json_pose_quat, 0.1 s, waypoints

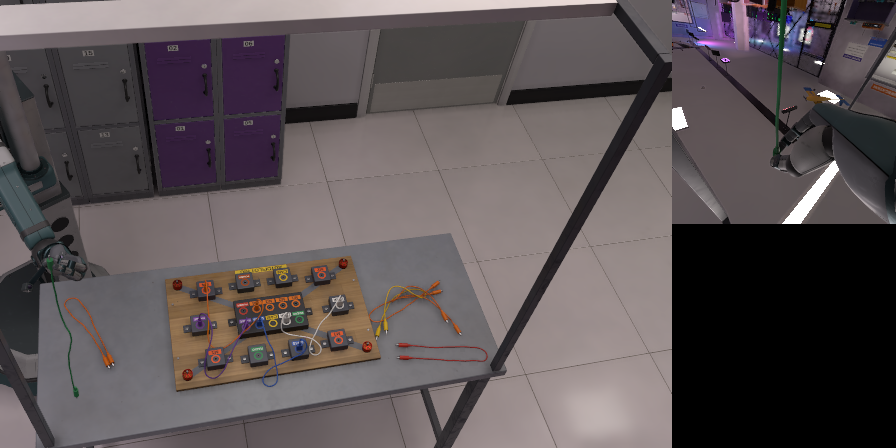R 117 759 584, 43 28 86, -54 84 0, 1, tips 14 35 124, 16 58 125, 6 45 65. Base. Camera 357 1727 1846, -48 -42 -77, -75 66 10
{"arm": {"position": [0.117, 0.759, 0.584], "rotation": [0.925, -0.077, 0.257, 0.270], "gripper": 0.001, "thumb": [0.014, 0.035, 0.124], "index": [0.016, 0.058, 0.125], "middle": [0.006, 0.045, 0.065]}, "base": [0.000, 0.000, 0.000]}

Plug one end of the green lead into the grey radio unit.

{"arm": {"position": [0.118, 0.759, 0.583], "rotation": [0.924, -0.078, 0.257, 0.271], "gripper": 0.000, "thumb": [0.015, 0.040, 0.123], "index": [0.017, 0.052, 0.123], "middle": [0.006, 0.045, 0.063]}}
